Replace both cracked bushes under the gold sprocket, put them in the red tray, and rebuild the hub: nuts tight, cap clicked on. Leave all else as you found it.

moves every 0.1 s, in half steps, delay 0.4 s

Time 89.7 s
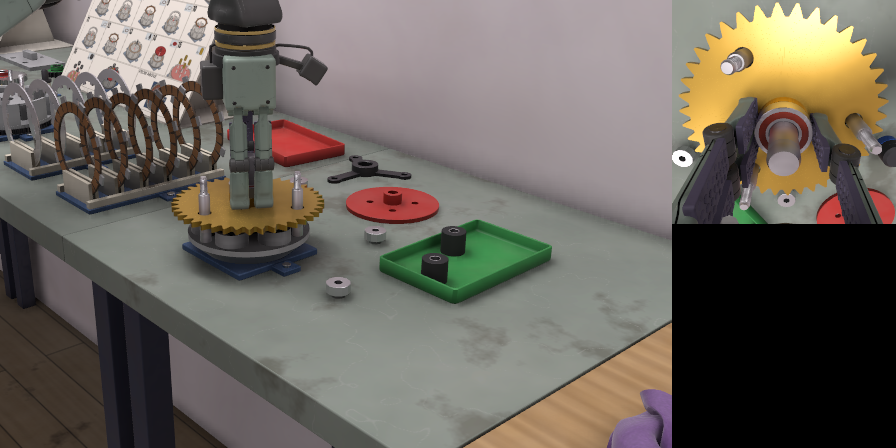C522 R476583485500600500479500598041e409530545

R500428500
R500424500
R500424500
R504430493
R531450458
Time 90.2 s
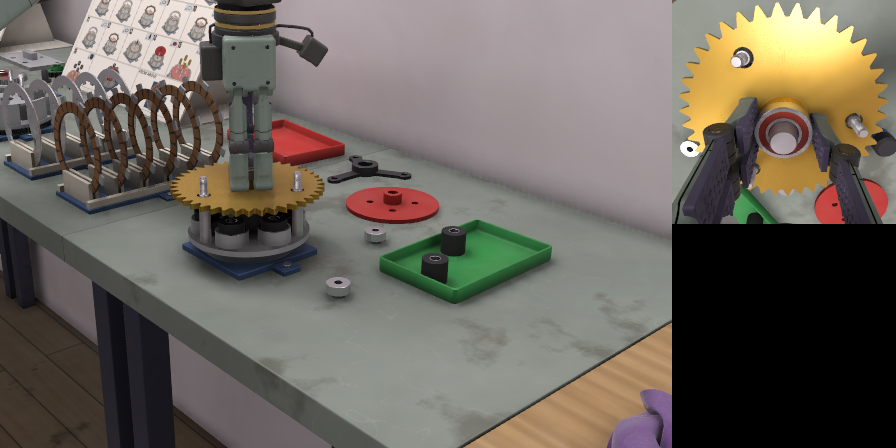C522 R476577485500600500479500598040e409528544

R562470421
R576496399e601490431
R578516396e611526433
R580530397e609538429
R581540395
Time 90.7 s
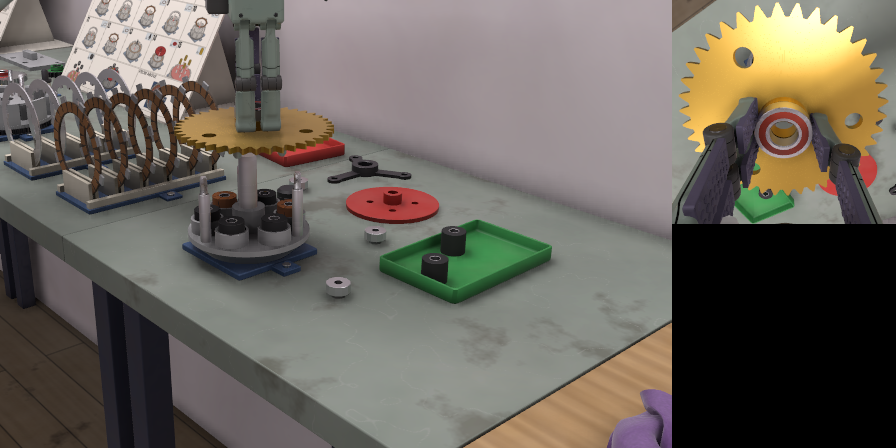C522 R480560480500600500479500598040e411519539

R579544398
R575548401
R576556404
R570566409
R554568430
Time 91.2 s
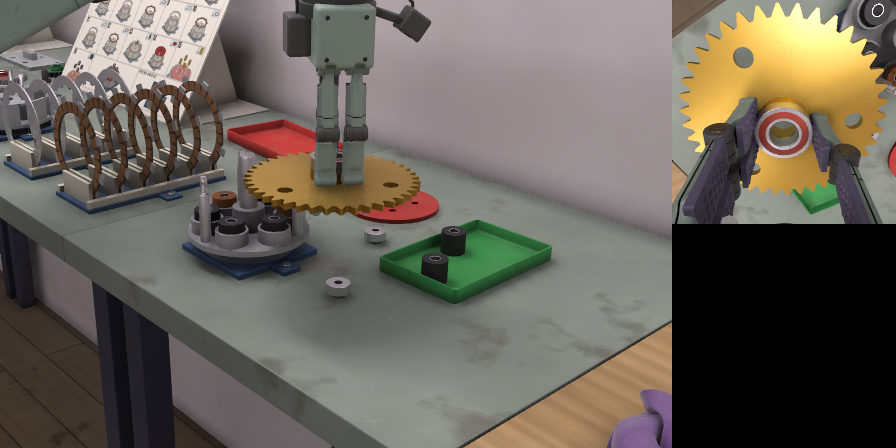C522 R501567452499600500479499598040e439523519

R535566456
R518550479
R504532493
R500512500
hold
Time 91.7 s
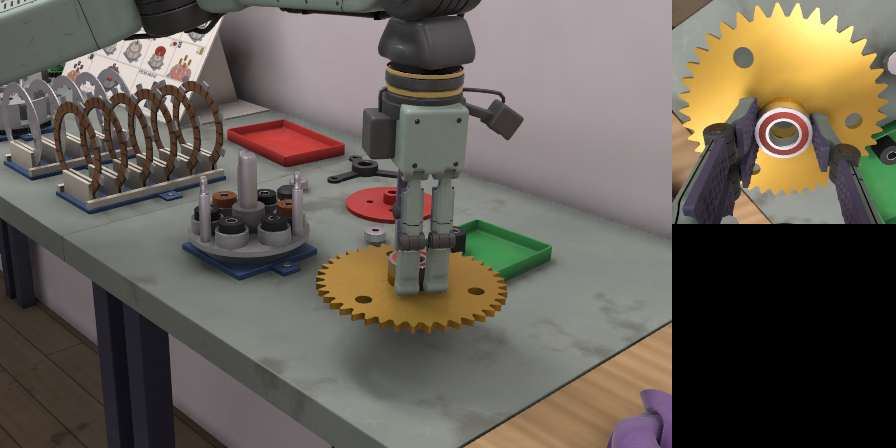C522 R518583430499600501479499598040e456531496

hold
hold
R499500502
R499506502
R499514502
R500520500
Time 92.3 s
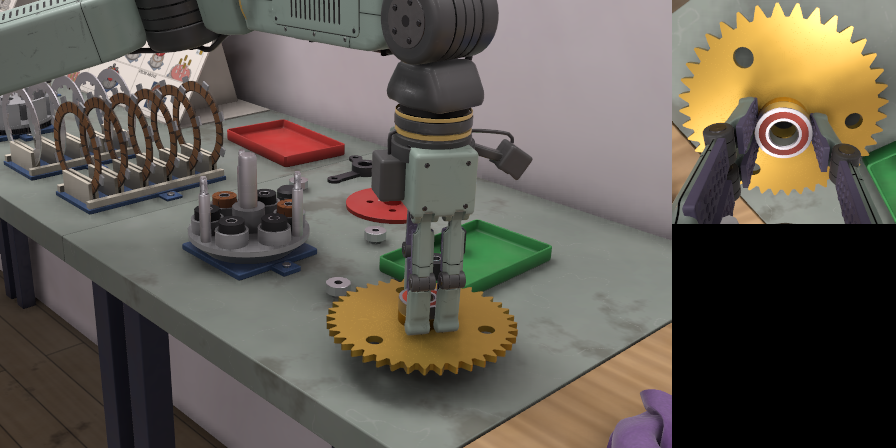C522 R520590428500600500479500598040e458535494

R500514500
R500506500500500500516
hold
hold
hold
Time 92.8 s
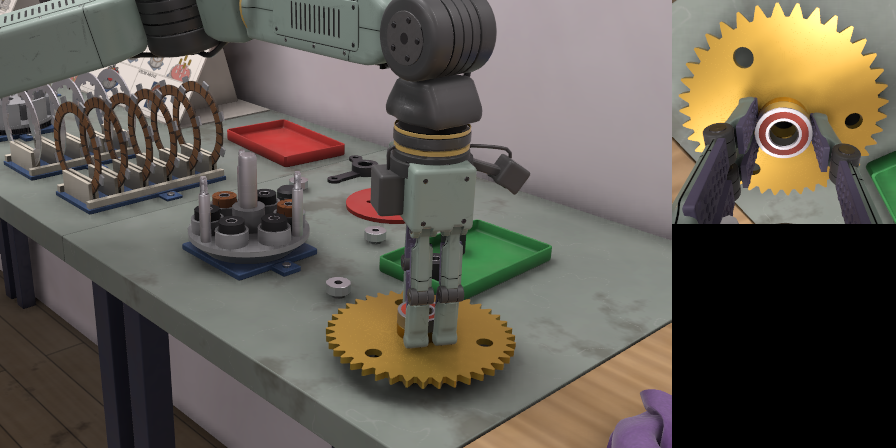C522 R520593429500600500479500598040e458536495

hold
hold
hold
hold
R500468500
